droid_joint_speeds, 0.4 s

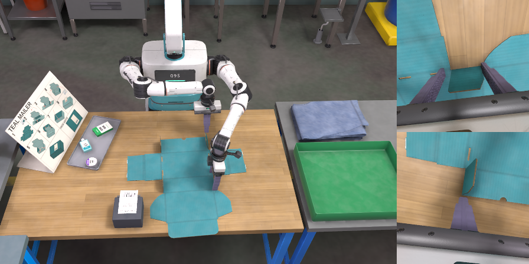R joints 109 -14 -92 84 -78 87 -86, 347 153 61, 13 0 -99, 5 -100 1, 0. L joints 104 15 -118 47 -60 80 -61, 624 169 16, 1 -7 -100, 100 5 1, 90. Torso joints 212. Base. Camera 1662 7 1491, -67 5 -74, 5 100 2

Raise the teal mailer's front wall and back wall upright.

[-0.06, 0.01, -0.02, -0.09, 0.01, -0.01, -0.10, 1.00, 0.00, 0.00, 0.00, -0.01, 0.00, 0.00, 0.00, 0.29, -0.001, 0.000, 0.000, 0.000]
